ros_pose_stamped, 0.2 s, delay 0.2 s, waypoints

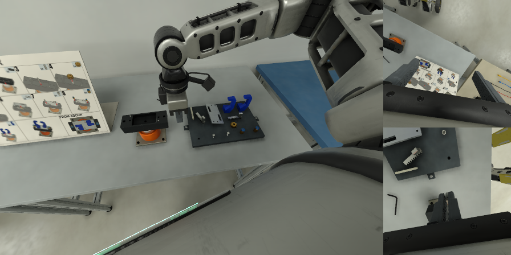R 373 -97 135, 0 -1 -100, -97 24 0, 7. L 325 392 494, 0 0 -100, 0 100 0, 110. Base. Head -23 54. Camera 107 -28 457, 54 -23 -81, -39 -92 0
right_pose: {position: {x: 0.3728, y: -0.0974, z: 0.1352}, orientation: {x: 0.618, y: -0.786, z: 0.001, w: 0.004}}
right_gripper: {position: 0.0066}
left_pose: {position: {x: 0.3246, y: 0.3925, z: 0.4945}, orientation: {x: 0.001, y: 1.000, z: 0.000, w: 0.000}}
left_gripper: {position: 0.1100}
base: {forward: 0.0000, left: 0.0000, turn_left: 0.000}
head: {pan: -0.401, tilt: 0.950}

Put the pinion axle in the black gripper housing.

right_pose: {position: {x: 0.4247, y: -0.0129, z: 0.1550}, orientation: {x: 0.618, y: -0.786, z: 0.001, w: 0.002}}
right_gripper: {position: 0.0000}
left_pose: {position: {x: 0.3250, y: 0.3924, z: 0.4947}, orientation: {x: 0.001, y: 1.000, z: 0.000, w: 0.000}}
base: {forward: 0.0000, left: 0.0000, turn_left: -0.001}
head: {pan: -0.398, tilt: 0.948}
